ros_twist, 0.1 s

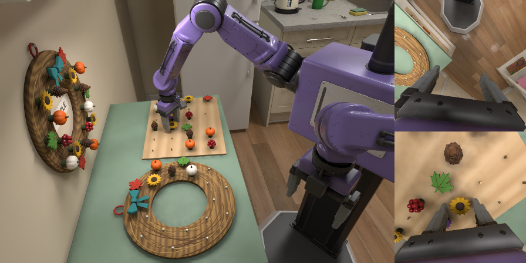R 274 -612 41, 0 0 -100, 97 23 0, 58. L 383 54 253, 0 0 -100, 0 100 0, 94. Base. Camera 769 146 738, -49 -59 -64, -74 67 -5

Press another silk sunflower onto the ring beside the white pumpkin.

right_twist: {linear: {x: 0.001, y: -0.003, z: -0.016}, angular: {x: 0.00, y: 0.00, z: 0.00}}
right_gripper: {position: 0.058}
left_twist: {linear: {x: 0.000, y: 0.000, z: 0.000}, angular: {x: 0.00, y: 0.00, z: 0.00}}
left_gripper: {position: 0.094}
cmd_vel: {linear: {x: 0.000, y: 0.000}, angular: {z: 0.00}}
